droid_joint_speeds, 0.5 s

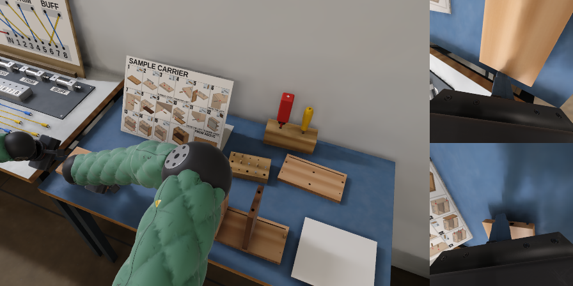R joints 92 -4 -125 85 61 -59 17, 792 232 37, 50 -2 -87, -87 1 -50, 0. L joints 66 67 -90 104 48 -51 -37, 791 460 40, 49 2 -87, -87 0 -49, 0. Torso joints 755. Base. Camera 363 -307 931, 60 24 -76, 38 -93 0

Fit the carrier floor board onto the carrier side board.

[-0.08, 0.23, 0.21, 0.27, 0.13, 0.08, 0.48, 1.00, 0.31, -0.11, -0.13, 0.06, 0.27, -0.56, -0.64, 1.00, -0.005, 0.000, 0.000, -0.002]
